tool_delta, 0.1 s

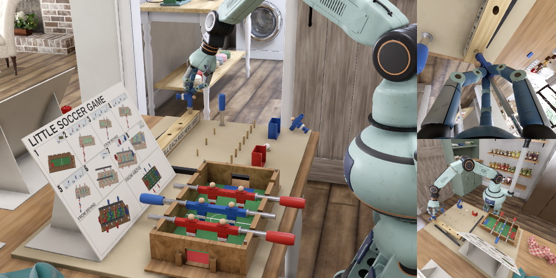R -67 514 1678, -39 90 16, -86 -43 29, 10, tips 0 -8 146, 14 6 147, -14 7 147. Base. Camera 661, -1 39 92, 100 2 0

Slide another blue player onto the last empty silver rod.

R500500500500500500512t500490499i507505499m493504499 B500500500
